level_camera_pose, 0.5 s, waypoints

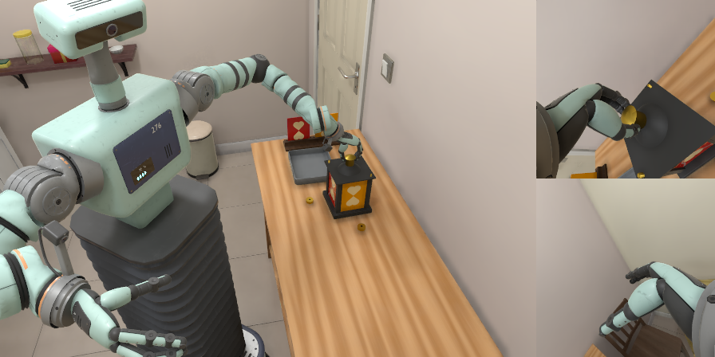R -149 426 270, 90 27 35, 36 -1 -93, 81, tips 13 -10 103, 18 89 104, 3 90 105. L 229 795 1063, 5 99 11, -99 7 -16, 24, tips 13 -20 104, 20 -58 105, 5 -56 105. Base. Camera 1008, -4 63 77, 100 6 0
R463607317590527535536499407081t500500500i500500500m500500500 L557699516505599511401507484024t500500500i500500500m500500500 B500500500

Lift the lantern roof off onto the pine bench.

L557694516505599511401507484008t501488497i499507498m500505498
